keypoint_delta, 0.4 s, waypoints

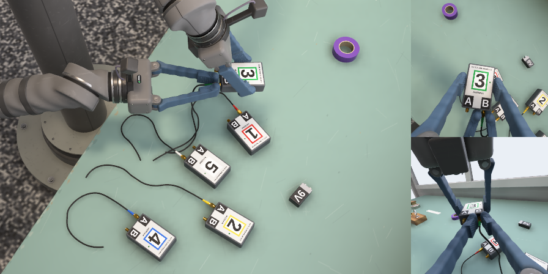R 18 914 554, 99 8 7, 8 -2 -100, 7. L 78 908 575, 43 90 3, 7 1 -100, 53. Camera 1081, 0 90 44, 100 -1 0

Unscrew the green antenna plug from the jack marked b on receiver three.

R500501499499516485499482519 L502498500496501510497502490
